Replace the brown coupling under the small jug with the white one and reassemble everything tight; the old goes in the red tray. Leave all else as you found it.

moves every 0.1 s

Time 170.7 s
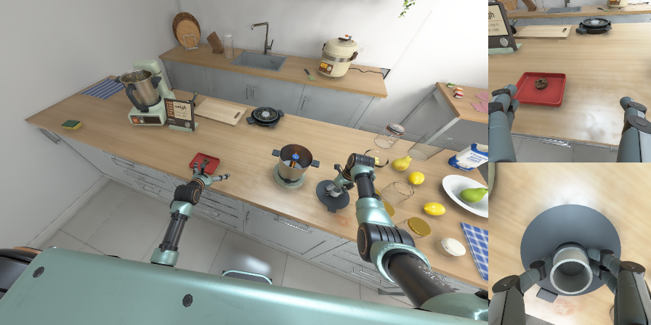C553 R609685343500600500598500522048t500467645i512533646m488533646e585614268 L457666362518553583596510472126t500584640i512417641m488417641e435633235 E508552

R499497499
R499492499i500468490
R500486499
R500483499
R499483499
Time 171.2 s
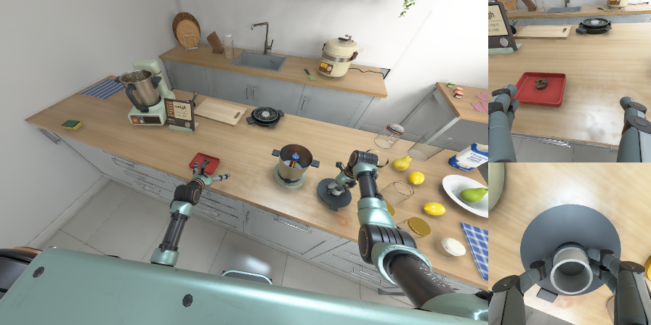C553 R609680343500600500598500522048t500468645i512533646m488533646e585615267 L457666362518553583596510472126t500584640i512417641m488417641e435633235 E508552

R499489499
hold
hold
R502483504
R505466509
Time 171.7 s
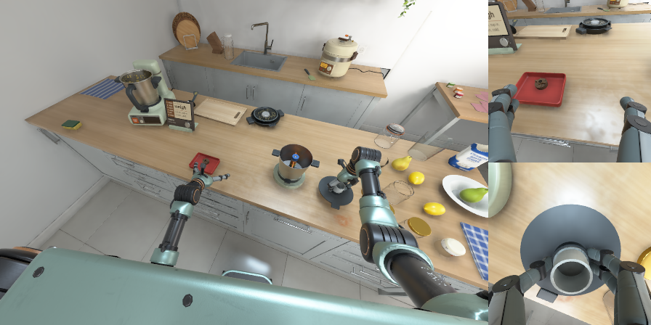C553 R610674345500600500598500522048t500468645i512533646m488533646e586614268 L457666362518553583596510472126t500584640i512417641m488417641e435633235 E508552

R507453513500499499500
R507448514
R507446515499500500500
R505445516
R494450517
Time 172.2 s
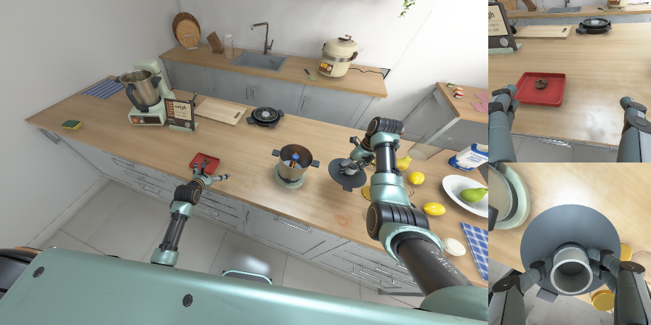C553 R614647353500600500598500522048t500468645i512533646m488533646e589604278 L457666362518553583596510472126t500584640i512417641m488417641e435633235 E508552

R481455519
R464467519
R452481517
R446491515
R446495514
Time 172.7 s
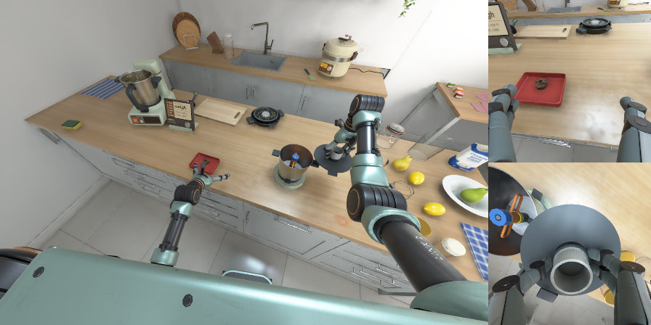C553 R592636363500600499598500522048t500468645i512533646m488533646e578598287 L457666362518553583596510472126t500584640i512417641m488417641e435633234 E508552

R445498513
R446499513
R446499513
R447499513
R458502510
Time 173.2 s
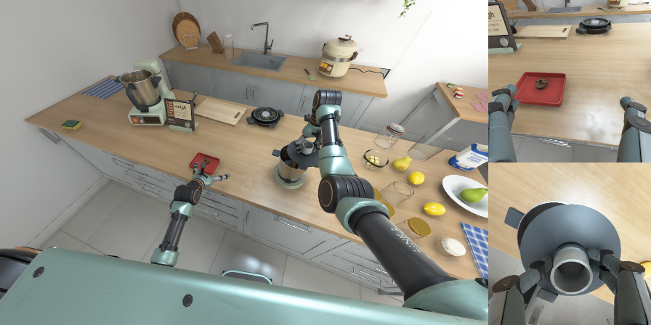C553 R564636371500600499598500522048t500468645i512533646m488533646e560595293 L458666362518553583596510472126t500584640i512417641m488417641e435633234 E508552

R472504506
R487506502
R497505499
R501504498
R501504498
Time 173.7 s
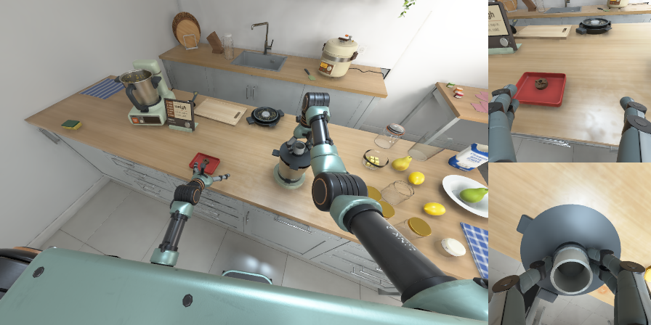C553 R558639372500600499598500522048t500468645i512533646m488533646e555593294 L457666362518553583596510472126t500584640i512417641m488417641e435633234 E508552

hold
hold
hold
hold
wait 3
R501499498
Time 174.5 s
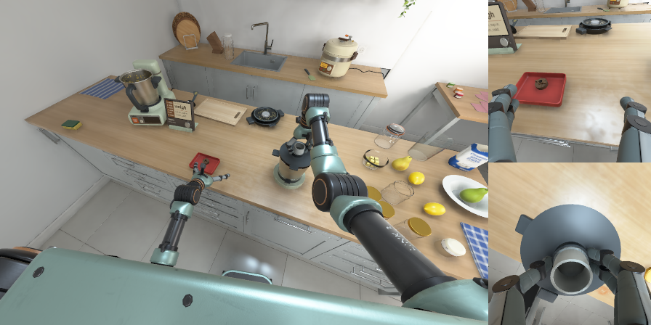C553 R558640372500600499598500522048t500468645i512533646m488533646e555593294 L457666362518553583596510472126t500584640i512417641m488417641e435633234 E508552

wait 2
R500498498
hold
R500499498
R500503498501500500500
R500507498
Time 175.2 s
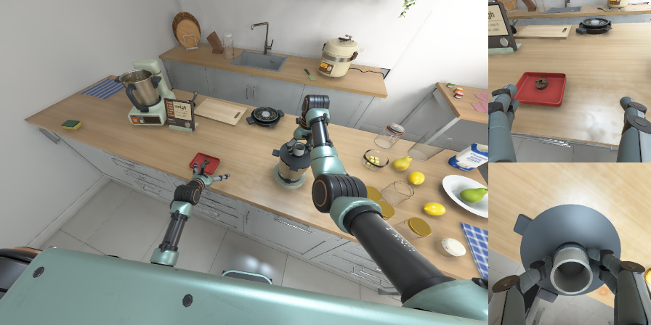C553 R559642372500600500598500522048t500468645i512533646m488533646e556594293 L458666362518553583596510472126t500584640i512417641m488417641e435633234 E508552

R500509498
R500509498
R500509498
R500513498
R501517498
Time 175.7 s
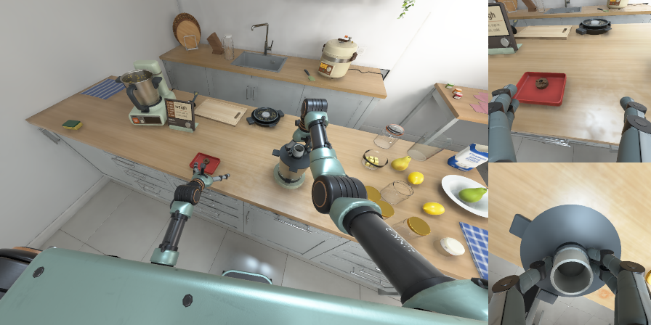C553 R559644373501600501598499522048t500468644i512533646m488533646e556595294 L458666363519553583596510472126t500584640i512417641m488417641e436633236 E508552

R501521498
R501521498
hold
hold
R501514498
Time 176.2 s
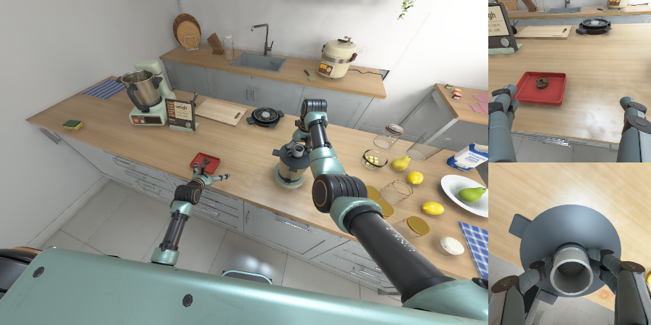C552 R559644374501600502598499522048t500468644i512533646m488533646e556594295 L458666364519553583596510472126t500584640i512417641m488417641e436634237 E508552

R501507498
R500500498
R500495497
R500494497
hold
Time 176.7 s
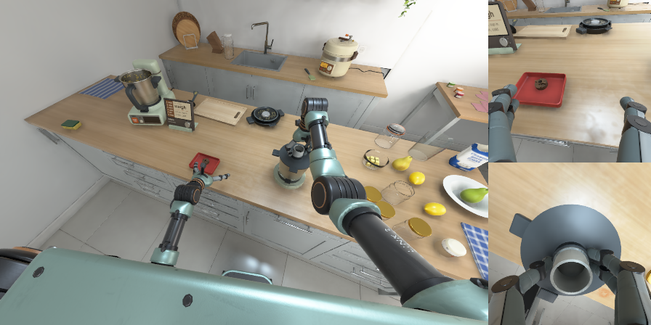C553 R558643371500600500598500522048t500468644i512532646m488533646e555595292 L458666362518553583596510472126t500584640i512417641m488417641e435633234 E508552

hold
Rt500521495i500484497m500483497
R500495498500499500500t500499500i500499500m500499500
Rt500498500i500501500m500501500
Rt500498500i500502500m500503500
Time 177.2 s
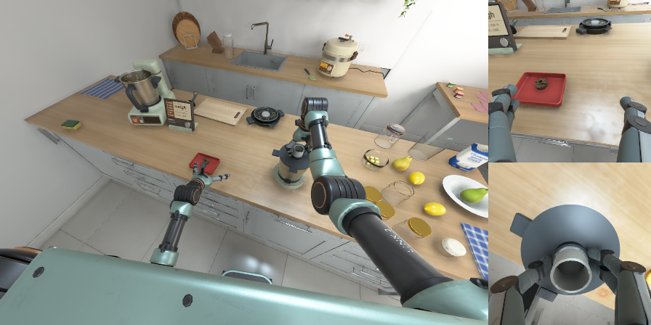C553 R559643372501600500597499523053t500465645i512534647m488535646e555595292 L457666362518553583596510472126t500584640i512417641m488417641e435633234 E508552

Rt500498500i500503500m500503500
R500497498t500493500i500508500m500508500
R500486498t500484500i500518499m500515500
R503472498501501501500t500478501i500522500m500521500
R518466498504501502500i500517500m500516500
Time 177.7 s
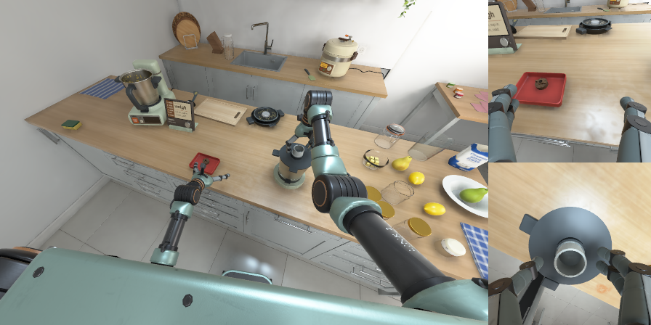C553 R560635372499600502597500522088t500447646i512553647m488552647e556594293 L458666362519553583596510472126t500584640i512417641m488417641e435633234 E508552

R535469497507501502500t500490500i500509500
R548476495510500503500
R552485491511500504500
R553494480512500505500
R547501469513500505500
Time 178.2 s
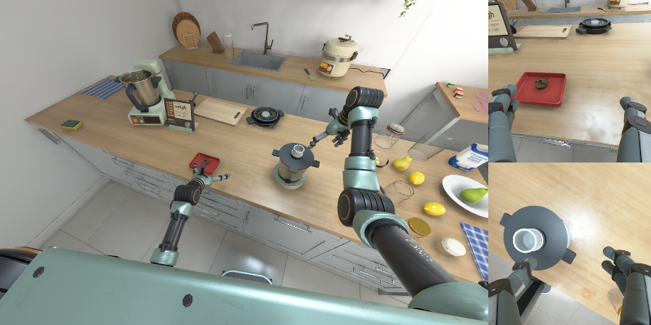C553 R585626367493598521598502522099t500441645i512558647m488558647e573602286 L457666362519553583596510472126t500584640i512417641m488417641e435633234 E508552

R536508458513500505500
R525513453512500504500
R517513456510500504500
R512510464508500503500
R506505481
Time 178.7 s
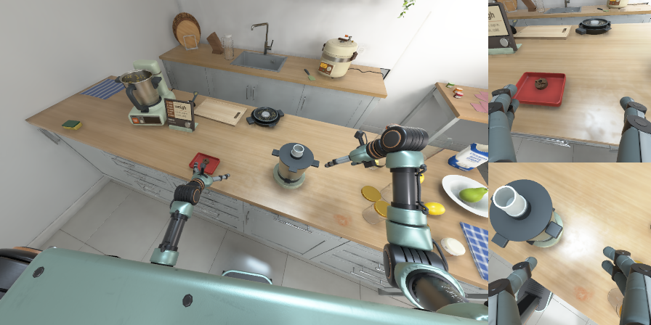C553 R596632347487591539597504522099t500441645i512558647m488558647e596616256 L457666363519553583596510472126t500584640i512417641m488417641e435633235 E508552

hold
hold
hold
hold
hold
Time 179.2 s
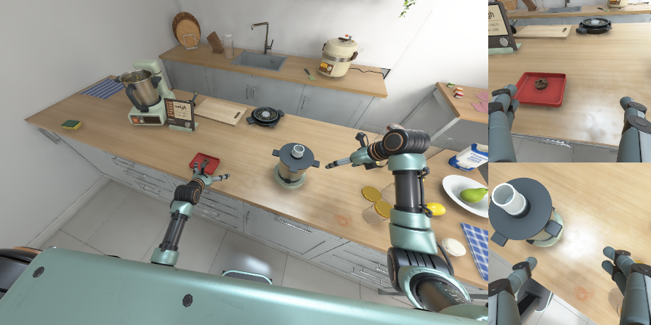C553 R596632346487591539597505522099t500441645i512558647m488558647e598616253 L458666362518553583596510472126t500584640i512417641m488417641e435633235 E508552

R499498497
hold
hold
hold
R499499499
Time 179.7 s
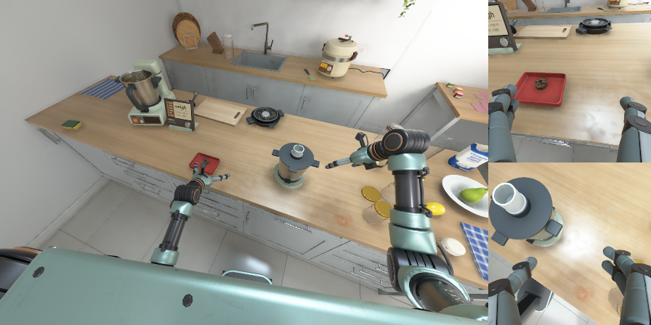C553 R596632346487591539597505522099t500441645i512558647m488558647e597616254 L457666362518553583596510472126t500584640i512417641m488417641e435633235 E508552

hold
hold
hold
hold
hold
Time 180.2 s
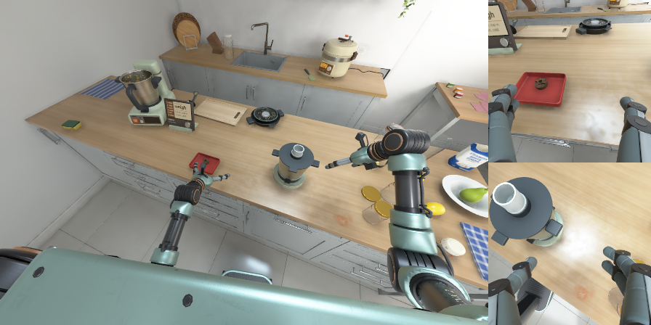C553 R596632346487591539597505522099t500441645i512558647m488558647e597616254 L457666362518553583596510472126t500584640i512417641m488417641e435633235 E508552

hold
hold
hold
hold
hold
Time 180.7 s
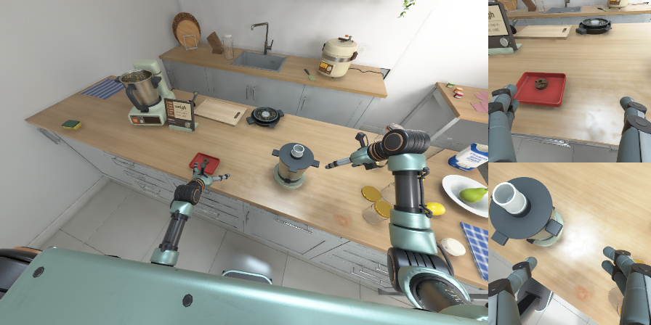C553 R596632346487591539597505522099t500441645i512558647m488558647e597616254 L457666362518553583596510472126t500584640i512417641m488417641e435633235 E508552

done
